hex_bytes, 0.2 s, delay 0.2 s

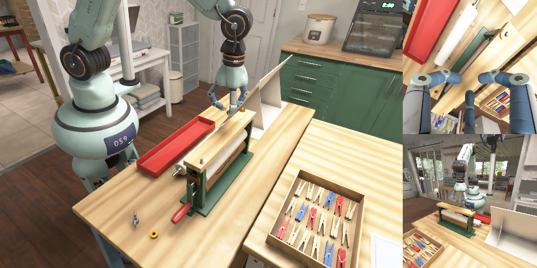R 91 357 627, -1 100 -1, 90 0 -44, 34, tips 0 -25 133, 21 12 133, -22 12 133. Base. Camera 598, 1 58 81, 100 -2 0

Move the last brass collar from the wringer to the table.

9CF8238968087E7887C30800800800800800800800800800800800800
